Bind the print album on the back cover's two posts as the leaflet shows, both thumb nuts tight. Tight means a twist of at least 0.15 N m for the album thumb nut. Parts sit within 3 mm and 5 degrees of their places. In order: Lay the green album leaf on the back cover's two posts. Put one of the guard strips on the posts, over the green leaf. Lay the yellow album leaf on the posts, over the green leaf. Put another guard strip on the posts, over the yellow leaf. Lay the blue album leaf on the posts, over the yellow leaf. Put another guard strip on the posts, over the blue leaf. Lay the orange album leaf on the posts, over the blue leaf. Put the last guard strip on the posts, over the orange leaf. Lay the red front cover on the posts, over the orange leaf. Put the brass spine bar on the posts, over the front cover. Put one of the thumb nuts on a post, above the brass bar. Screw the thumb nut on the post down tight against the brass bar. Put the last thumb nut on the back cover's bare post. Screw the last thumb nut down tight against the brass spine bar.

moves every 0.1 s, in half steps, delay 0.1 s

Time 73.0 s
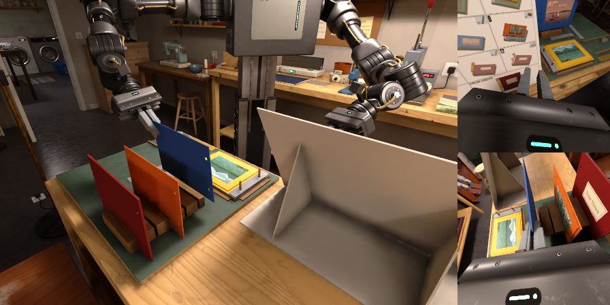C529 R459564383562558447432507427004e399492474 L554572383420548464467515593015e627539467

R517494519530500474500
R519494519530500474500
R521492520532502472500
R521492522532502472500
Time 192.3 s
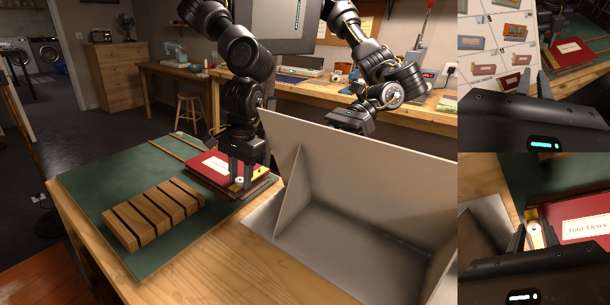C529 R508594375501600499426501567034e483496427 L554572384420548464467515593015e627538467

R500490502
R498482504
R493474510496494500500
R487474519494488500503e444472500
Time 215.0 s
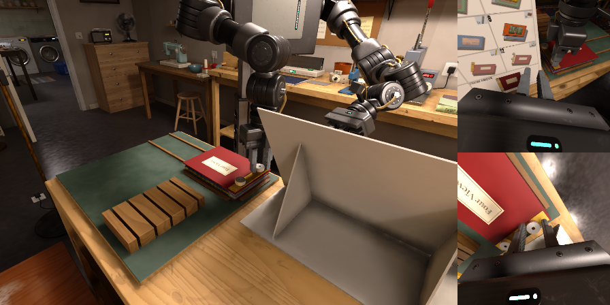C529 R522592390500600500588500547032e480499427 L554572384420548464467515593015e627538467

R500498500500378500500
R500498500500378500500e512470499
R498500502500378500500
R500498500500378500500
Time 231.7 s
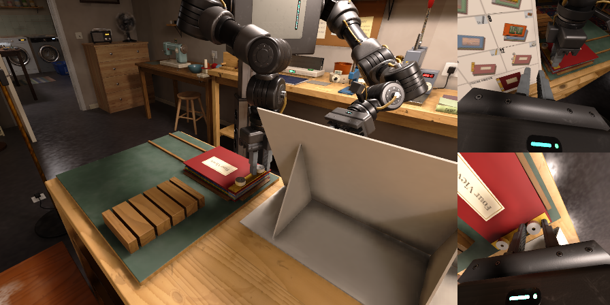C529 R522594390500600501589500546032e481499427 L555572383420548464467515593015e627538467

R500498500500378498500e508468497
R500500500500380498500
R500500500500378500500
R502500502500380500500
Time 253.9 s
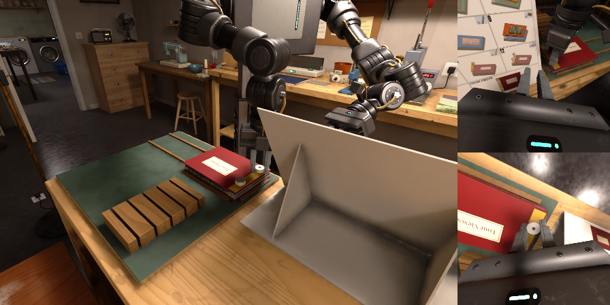C529 R522594390500600501599500487024e481504427 L555572384420548464467515593015e627538467

R502500500500512500500
hold
hold
hold
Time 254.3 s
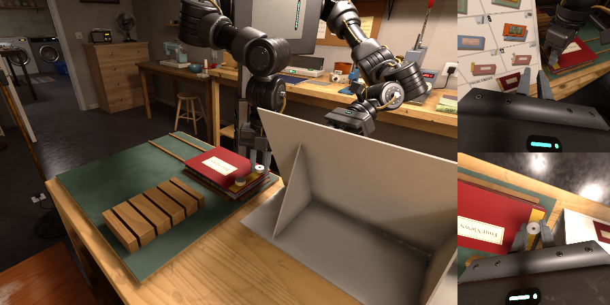C529 R522594390500600501598500478024e481504427 L554572384420548464467515593015e627538467

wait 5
R500500500500502500510
R500500500500502500508
hold
hold
hold
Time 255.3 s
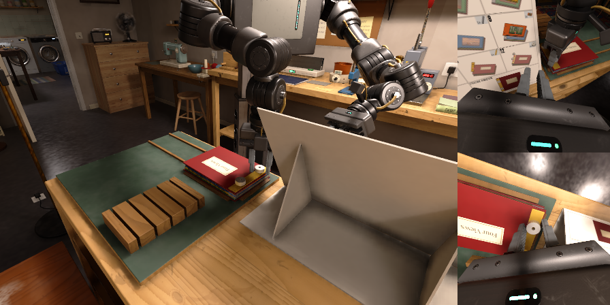C529 R522594390500600501597500477032e481504427 L555572384420548464467515593015e627538467

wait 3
R500492502500500500504
R500482500
R498474498500496500500
R494468494500488500500e496466496
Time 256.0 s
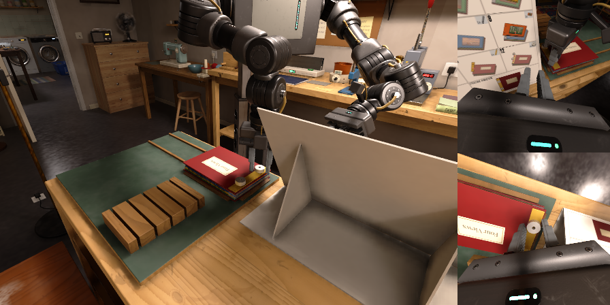C529 R522592390500600501597500477036e480503427 L555572383420548464467515593015e627538467

R487472487500480500500e496464496
R479482478500472500500
R476492474500466500500
R474496472498462500500
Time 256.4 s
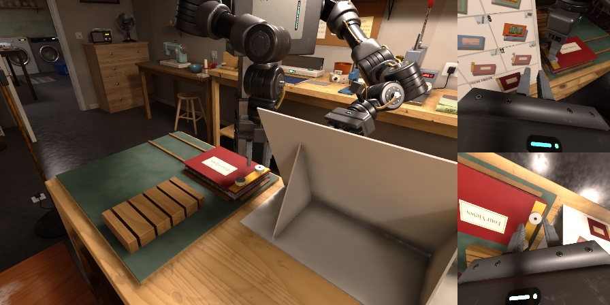C529 R520587387500600501599500489036e479498427 L555572384420548464467515593015e627539467

R474498472498460500500
R472498472500460500500
R472498472500462500500
R474498472498462498500
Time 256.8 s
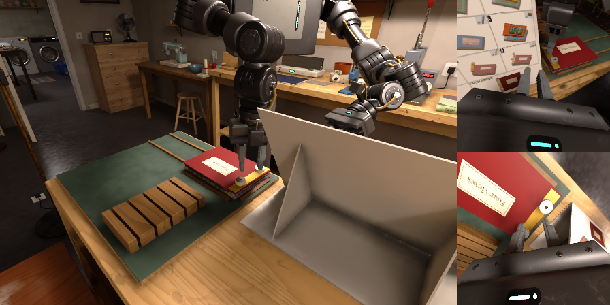C529 R514587382500600500599500516036e480496427 L554572383420548464467515593015e627539467

R476502474498464500500
R477508478500468500500
R485516485500476500500
R491524491500486500500
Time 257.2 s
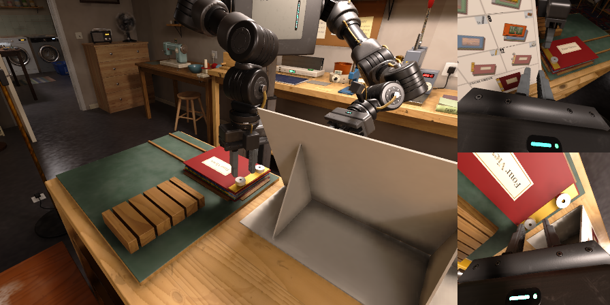C529 R509587376501600500592499539036e481496426 L554572384420548464467515593015e627539467

R496526496
R498520498
R500512500
R500506502
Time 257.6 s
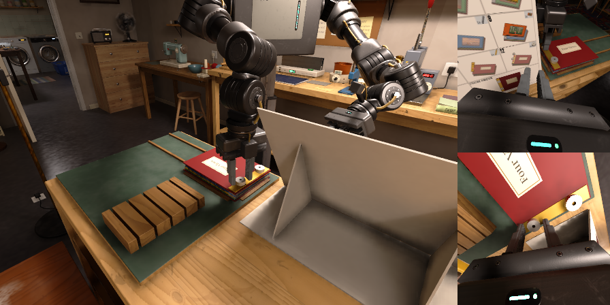C529 R508592375501600500589499545036e483499427 L555572383420548464467515593015e627539467

hold
R500500500
R500500500500500500479
R500500500
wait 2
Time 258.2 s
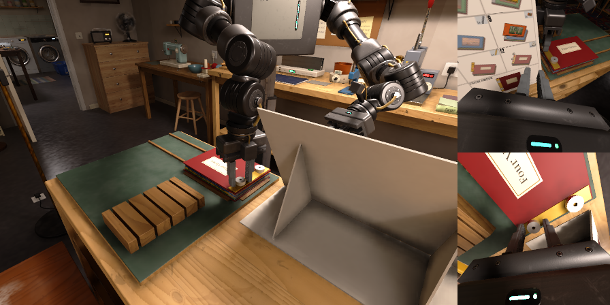C529 R508593375501600500589499545036e483500427 L555572384420548464467515593015e627539467

hold
hold
hold
hold
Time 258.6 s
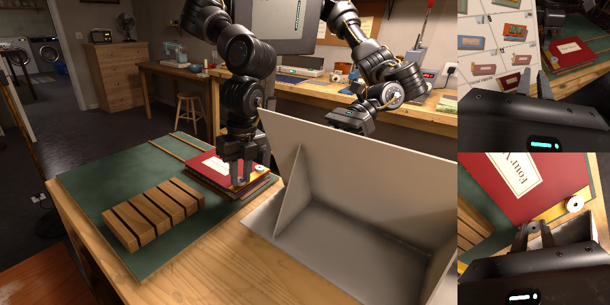C529 R508593375501600500589499545025e484500427 L555572384420548464467515593015e627539467

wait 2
R500498500500522500500
R500498500500542500500
R500500500500556500500
R500500500500556500500
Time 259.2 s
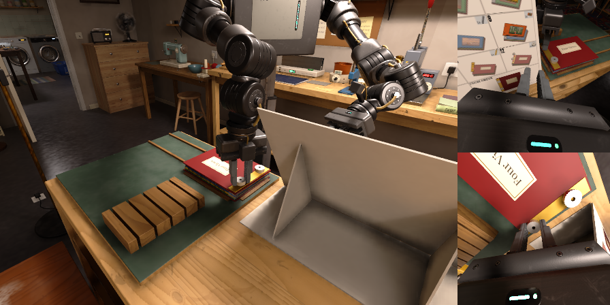C529 R508593375500600500596500529025e484500427 L555572383420548464467515593015e627539467

R500500502500544500500
R500500502500530500500
R500500500500522498500
R500500500500520500500
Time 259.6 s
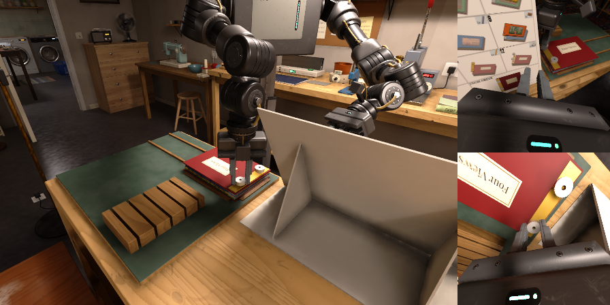C529 R508593375500600500600500503024e483502427 L554572384420548464467515593015e627539467

R500500500500520500500
R500500500500520500500
R500500500500520500500
R500500500500520500500
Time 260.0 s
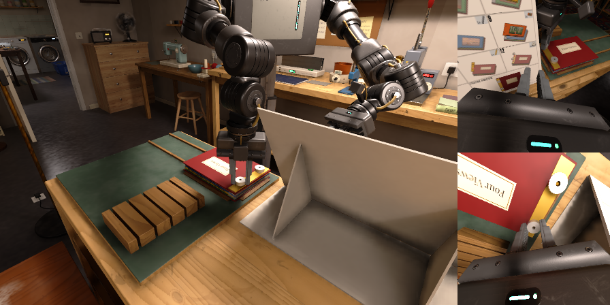C529 R508593375500600500600500490025e484503427 L555572384420548464467515593015e627539467

R500500500500520500500
R500500500500520500500e500496500
R500500500500520498500
R500500502500522498500
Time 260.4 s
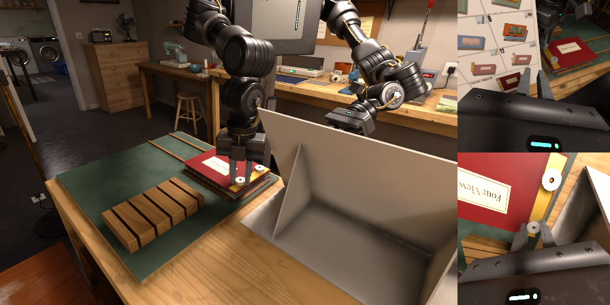C529 R508593375500600500597500478025e484503427 L555572384420548464467515593015e627539467

R500500500500534500500
R500500500500544500500
R500500500500534500500
hold
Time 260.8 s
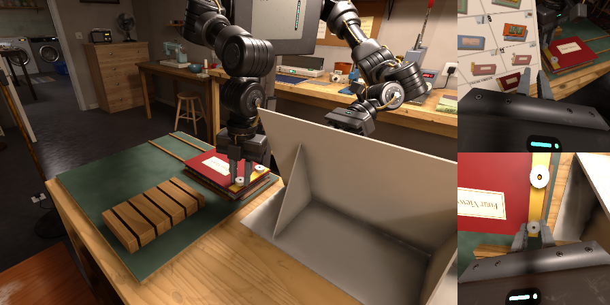C529 R508593375500600500590499456025e484504427 L555572383420548464467515593015e627539467

hold
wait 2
R500500500500502500510
R500500500500502500508
hold
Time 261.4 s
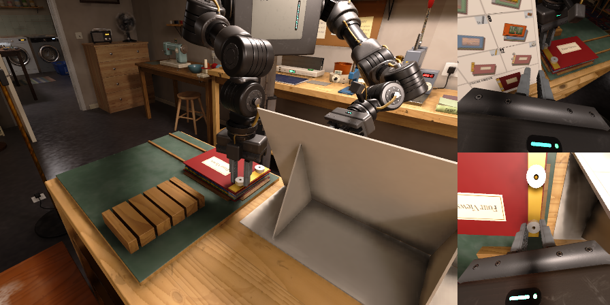C529 R508593375500600500588499453028e484504427 L555572384420548464467515593015e627539467

hold
hold
hold
R500494500500500500504
R500486502
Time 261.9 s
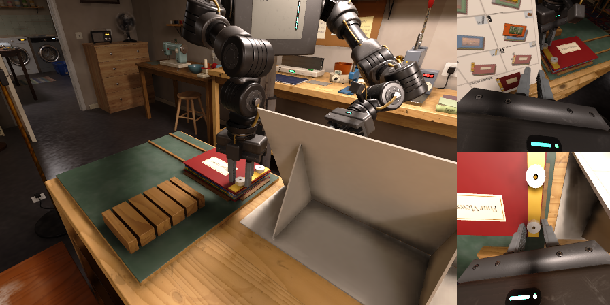C529 R508593375500600500588499453032e484504427 L555572384420548464467515593015e627539467

R500476504498498500500
R497470508494496500500
R493466512488492501500
R489464517480488501500
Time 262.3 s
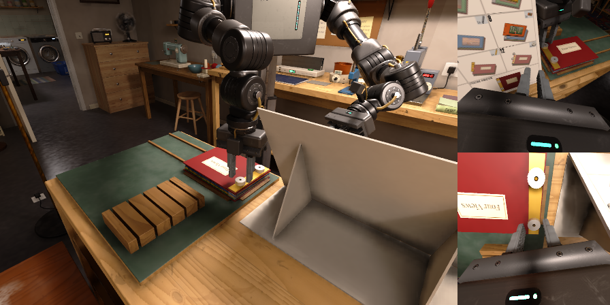C529 R508589376500600498589499454036e479502427 L555572383420548464467515593015e627539467

R488466523474484500505
R486472529470482500500
R488474531468480500500
R490476531468480500500e422486521
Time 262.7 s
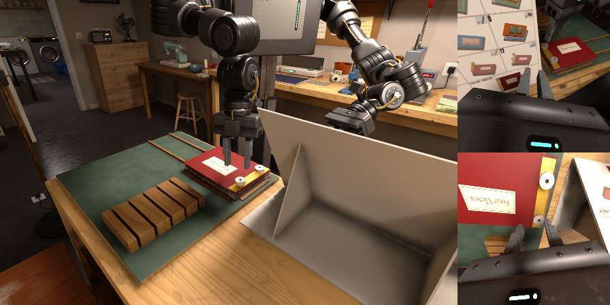C529 R506583379500599484592493462041e460499429 L554572383420548464467515593015e627539467

R490474533468480502504e430488521
R488474533468480502500
R488474533468480502500
R488474531468480500500
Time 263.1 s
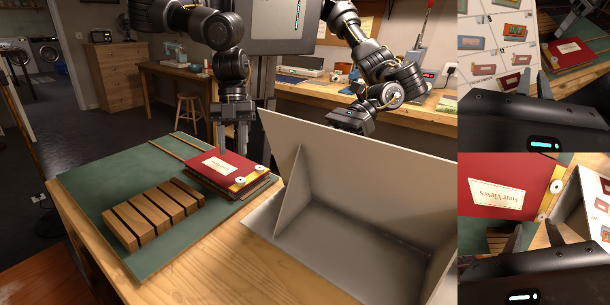C529 R503577386504592460597487479045e446497433 L555572384420548464467515593015e627538467

R490474531470480500505
R490476527472484500500
R492482522478488500500
R495490516486492501500
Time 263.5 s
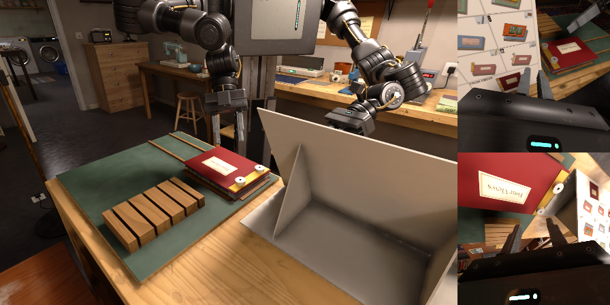C529 R501572392510581442599484495050e435498438 L554572384420548464467515593015e627539467

R497494510492494501500
hold
hold
hold
